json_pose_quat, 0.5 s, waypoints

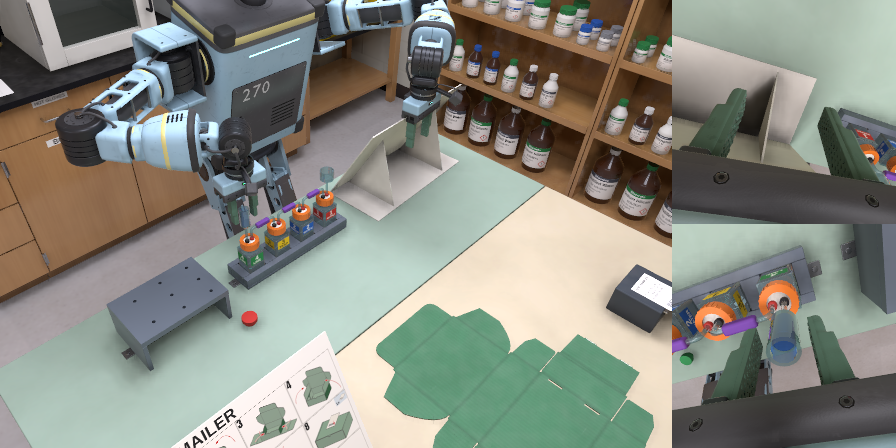R 381 -322 199, 0 0 -100, -10 -100 0, 40. L 503 159 262, 0 0 -100, 12 -99 0, 62. Base. Camera 1244 -887 1044, -53 54 -65, 70 71 2
{"right": {"position": [0.381, -0.322, 0.199], "rotation": [0.002, -0.999, 0.048, 0.002], "gripper": 0.040}, "left": {"position": [0.503, 0.159, 0.262], "rotation": [0.001, 0.998, 0.061, 0.002], "gripper": 0.062}, "base": [0.000, 0.000, 0.000]}

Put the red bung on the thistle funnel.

{"right": {"position": [0.381, -0.322, 0.214], "rotation": [0.000, -0.999, 0.054, -0.001]}, "left": {"position": [0.503, 0.159, 0.261], "rotation": [0.000, 0.998, 0.059, 0.002]}}
